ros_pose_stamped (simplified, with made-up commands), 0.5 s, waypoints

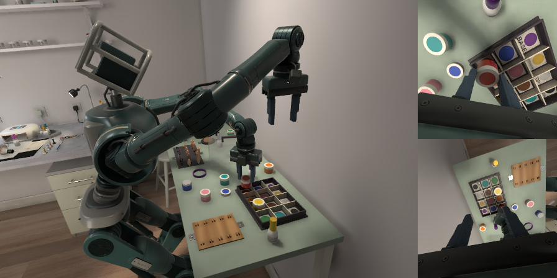R 500 -305 361, 0 1 -100, -100 6 0, 57. L 451 -152 77, 0 0 -100, 72 -70 0, 40. Base. Camera 151 -868 596, 20 89 -41, 96 -26 -7
right_pose: {position: {x: 0.5003, y: -0.3053, z: 0.3609}, orientation: {x: -0.686, y: 0.728, z: 0.004, w: 0.001}}
right_gripper: {position: 0.0568}
left_pose: {position: {x: 0.4513, y: -0.1524, z: 0.0766}, orientation: {x: -0.921, y: -0.390, z: -0.001, w: 0.001}}
left_gripper: {position: 0.0405}
base: {forward: 0.0000, left: 0.0000, turn_left: 0.000}

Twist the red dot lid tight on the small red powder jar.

right_pose: {position: {x: 0.5000, y: -0.3043, z: 0.3608}, orientation: {x: -0.686, y: 0.728, z: 0.004, w: 0.002}}
left_pose: {position: {x: 0.4506, y: -0.1525, z: 0.0579}, orientation: {x: -0.920, y: -0.390, z: 0.036, w: -0.015}}
left_gripper: {position: 0.0358}
base: {forward: 0.0000, left: -0.0002, turn_left: 0.000}
